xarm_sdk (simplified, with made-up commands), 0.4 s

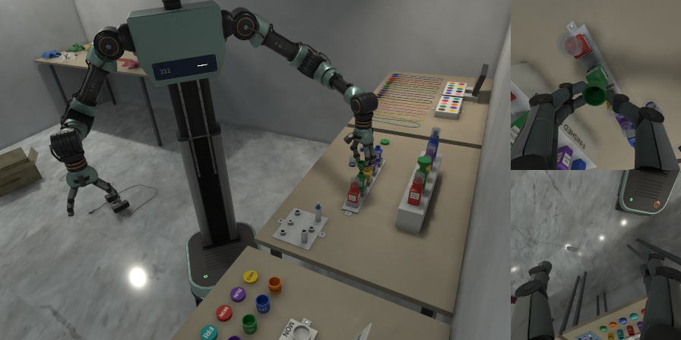R 410 -386 222, 0 0 -100, -21 98 0, 126, tips 0 -75 146, 12 74 147, -12 74 147. L 405 581 157, 6 1 -100, -98 -19 -6, 25, tips 0 21 144, 12 -21 146, -12 -21 146. Base. Camera 1419 -7 897, -82 14 -55, 23 97 -9
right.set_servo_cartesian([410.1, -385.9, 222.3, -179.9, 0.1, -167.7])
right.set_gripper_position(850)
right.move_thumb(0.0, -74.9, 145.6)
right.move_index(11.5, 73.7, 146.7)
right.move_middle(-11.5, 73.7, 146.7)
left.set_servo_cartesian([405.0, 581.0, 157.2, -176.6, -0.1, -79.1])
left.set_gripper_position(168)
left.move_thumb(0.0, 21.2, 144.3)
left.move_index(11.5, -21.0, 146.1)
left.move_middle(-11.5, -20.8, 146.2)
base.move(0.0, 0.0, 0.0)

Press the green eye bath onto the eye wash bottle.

right.set_servo_cartesian([410.1, -385.8, 222.3, -179.9, 0.1, -167.7])
right.move_index(11.5, 73.6, 146.8)
right.move_middle(-11.5, 73.6, 146.8)
left.set_servo_cartesian([404.6, 580.9, 148.0, -176.1, 0.7, -79.1])
left.set_gripper_position(70)
left.move_thumb(0.0, -9.6, 128.0)
left.move_index(11.5, 6.1, 135.1)
left.move_middle(-11.5, 5.3, 135.2)
base.move(0.1, 0.2, 0.0)
